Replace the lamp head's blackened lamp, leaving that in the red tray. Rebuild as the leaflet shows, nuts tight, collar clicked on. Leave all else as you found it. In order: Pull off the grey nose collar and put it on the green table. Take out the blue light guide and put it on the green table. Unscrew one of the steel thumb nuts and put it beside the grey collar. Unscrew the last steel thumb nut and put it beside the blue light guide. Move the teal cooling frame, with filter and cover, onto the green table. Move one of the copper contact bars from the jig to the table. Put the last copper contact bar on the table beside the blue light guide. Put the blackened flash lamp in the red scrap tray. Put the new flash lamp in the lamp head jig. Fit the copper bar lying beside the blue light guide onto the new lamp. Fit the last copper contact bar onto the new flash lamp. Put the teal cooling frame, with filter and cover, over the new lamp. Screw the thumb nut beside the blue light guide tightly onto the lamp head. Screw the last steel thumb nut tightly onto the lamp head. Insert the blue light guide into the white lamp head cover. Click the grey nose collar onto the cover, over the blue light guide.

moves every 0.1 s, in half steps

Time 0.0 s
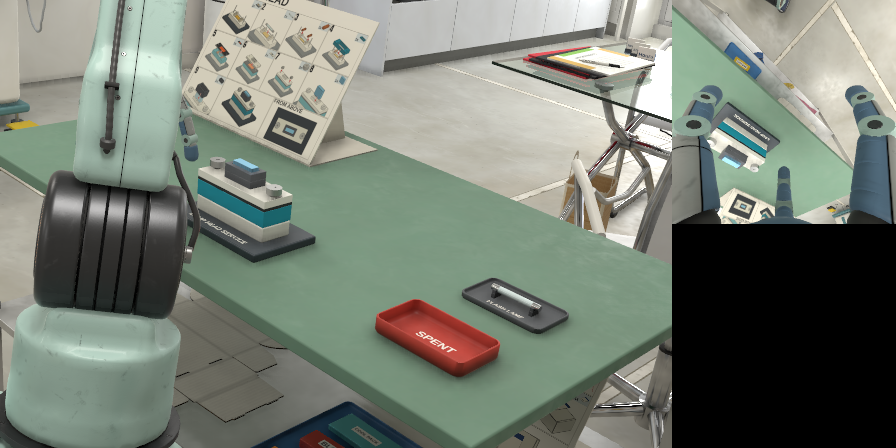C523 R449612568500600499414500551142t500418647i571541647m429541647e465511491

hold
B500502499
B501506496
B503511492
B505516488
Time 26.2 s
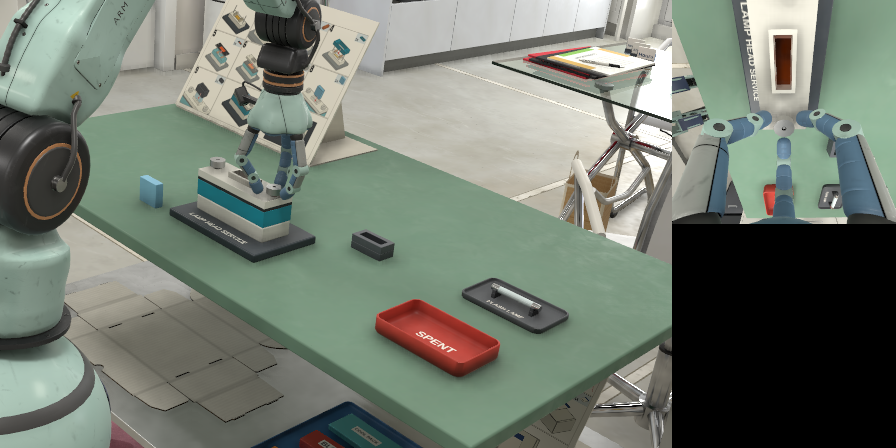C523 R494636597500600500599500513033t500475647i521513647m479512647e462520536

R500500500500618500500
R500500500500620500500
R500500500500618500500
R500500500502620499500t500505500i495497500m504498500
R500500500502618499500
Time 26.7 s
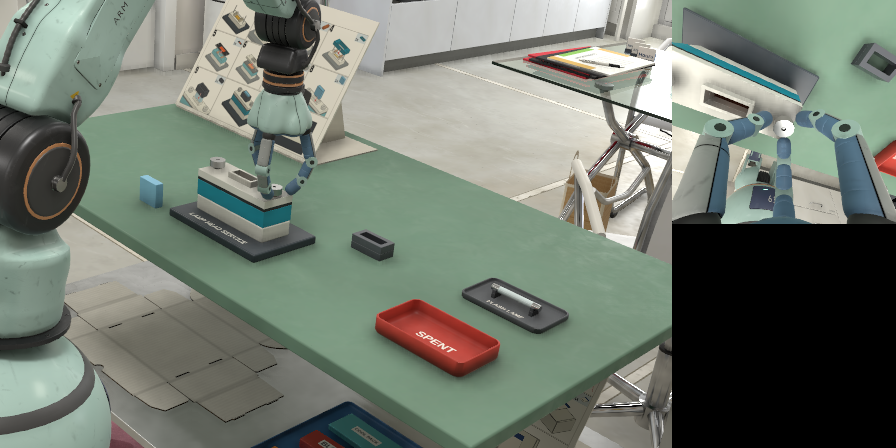C523 R494636597500600500555500417030t500478647i519512647m480512647e462520536

R499500498501612502500t500505500m504498500
R500500500501572502500t500505500i495497500m505497500
R500500500500524500500t500501500i495497500
R500500500i499500500m505497500
Rt500503499i496498498m502499499
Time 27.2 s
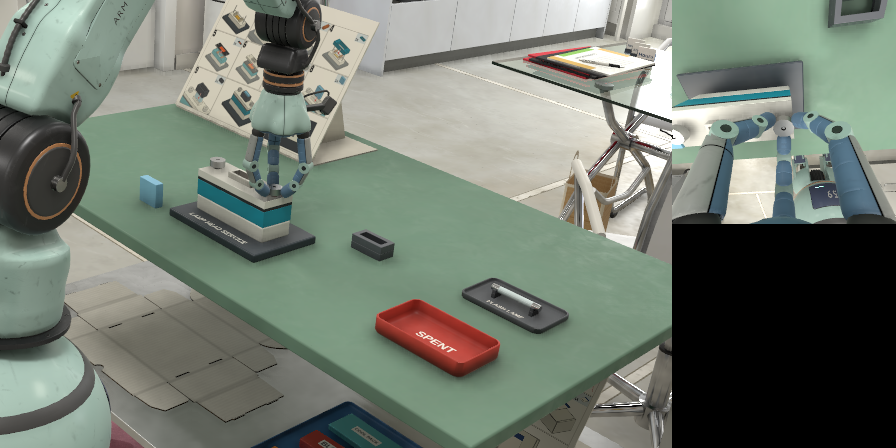C523 R494636597500600500515500401022t500480647i516509648m484509647e462520536

R500500500500492500500t500508497i492495495m507496496
R500500500500454500500t500509496i489494494m508495495
R500500500500412500500i490494495
R500500500499392498500i490494495m509495495
R499500498499390498500t500509497i489493495m511495495
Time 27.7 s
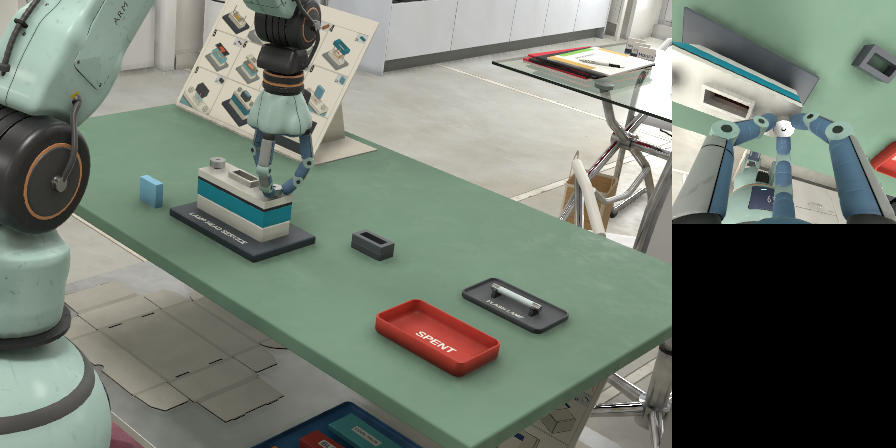C523 R494636597500600500573499431019t500482646i515509647m485508646e462520536

R499498498500390500500t500510496i488492494m512494494
R499498498500390500500
R502500499500388500500i487492493
R502500499500388500500m512493494
R500500500499388498500
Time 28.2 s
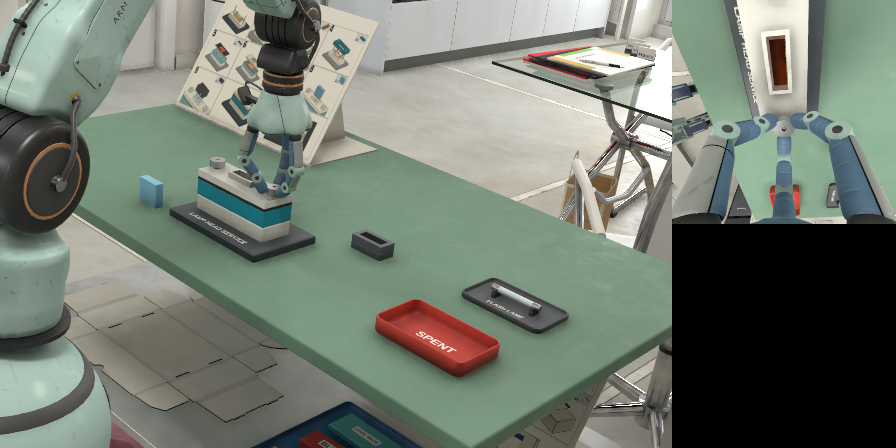C523 R494636597500600500596500528019t500482647i515508647m485509646e462520536

R500500500499390498500
R500500500498390501500
R502500499498390501500
R502500499500390500500
R502500499500388500500
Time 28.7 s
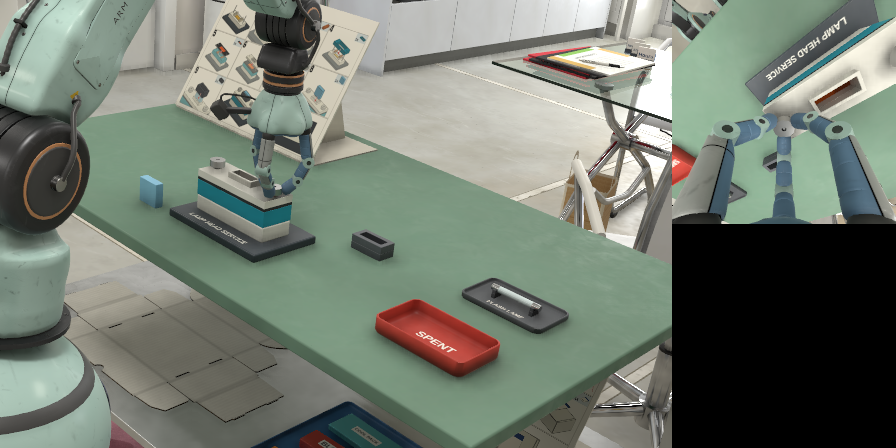C523 R494636597500600500525500597019t500483646i515509647m485509646e462520536

R500500500499388498500
R500500500499390498500
R500500500500390500500
R502500499500388500500
R500500500500388500500
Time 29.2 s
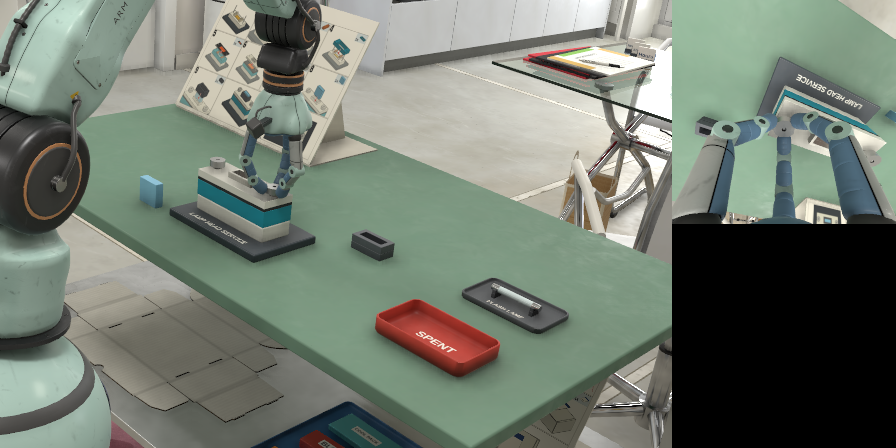C523 R494636597500600500429500570019t500483646i515509647m485509646e462520536

R500500500500388500500
R500500500500390500500
R500500500499390498500
R500500500499388498500
R500500500500390500500
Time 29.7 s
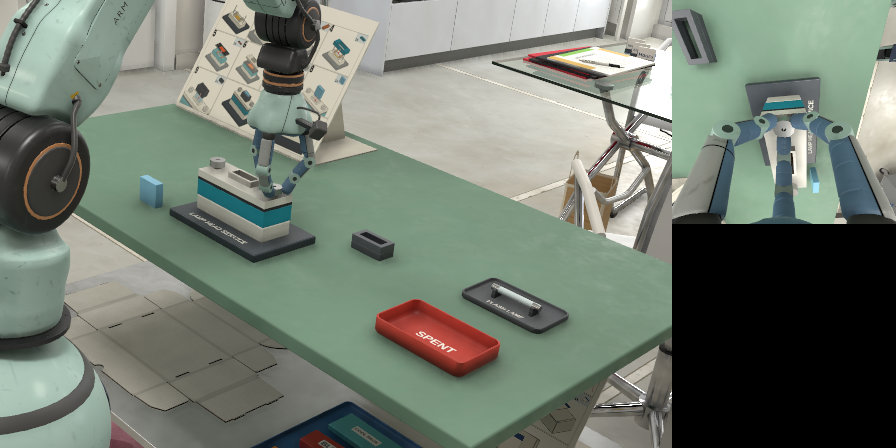C523 R494636597500600499404500473019t500483646i515509647m485509646e462520536

R500500500500390500500
R500500500500398500500
R500500500500436500500
R500500500500478500500
Rt500508496i489494494m511494494
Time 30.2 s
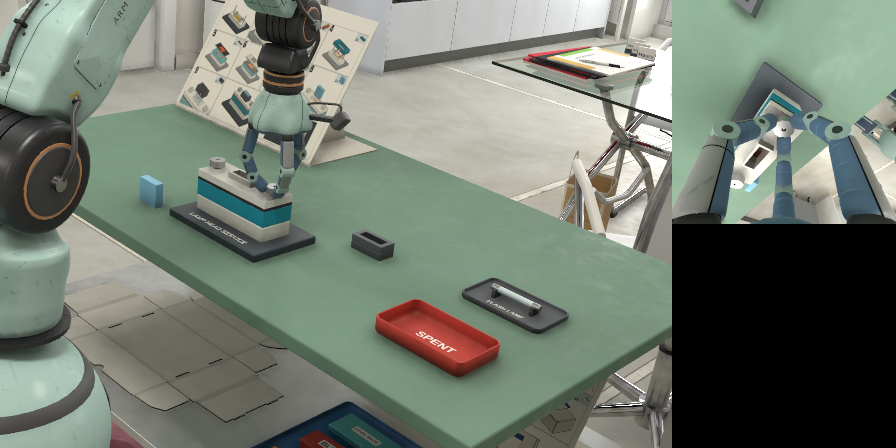C523 R494636597500600500436500423019t500483646i515509647m485509646e462520536

Rt500507497i491495496m509495496
Rt500505498i493496497m507496497
R500500500500502500500t500502499i498499499m502499499
R500500500500512500500t500499500i501500500m499500500
R500500500500554500500t500497500i503501500m497502500
R500500500500596500500t500495500i504502500m496502500
